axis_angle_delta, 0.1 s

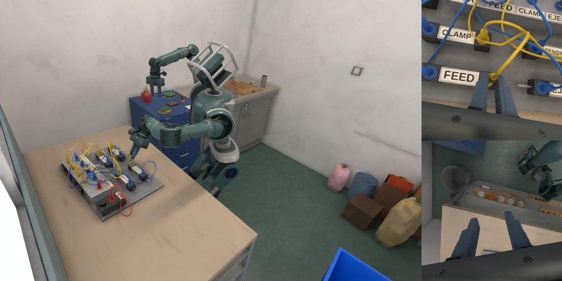R 360 -260 263, 3 0 -100, -85 53 -2, 40. L 493 191 93, 47 30 -83, 53 -85 -1, 12. Base. Camera 340 1208 817, -22 -82 -52, -97 21 8

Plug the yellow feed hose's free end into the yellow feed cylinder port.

right position: 0.0 0.0 0.0
left position: -0.1 0.0 -0.2; rotation: 0.24 0.94 -0.26 0.1; gripper: 0.0
base: 0.0 0.0 0.0
